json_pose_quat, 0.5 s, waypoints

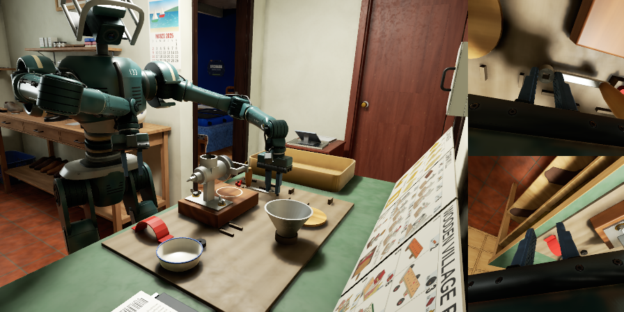R 259 -27 126, 34 -12 -93, 33 94 0, 33. L 532 343 57, 0 0 -100, -98 -19 0, 25. Base. Camera 1147 -465 450, -68 68 -27, 70 71 3
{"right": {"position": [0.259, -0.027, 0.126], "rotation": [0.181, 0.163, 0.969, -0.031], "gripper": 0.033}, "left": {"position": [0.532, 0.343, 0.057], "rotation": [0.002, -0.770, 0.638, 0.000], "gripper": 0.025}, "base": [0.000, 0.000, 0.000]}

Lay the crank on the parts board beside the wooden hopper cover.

{"left": {"position": [0.551, 0.319, 0.218], "rotation": [-0.009, -0.918, 0.396, 0.005], "gripper": 0.000}}
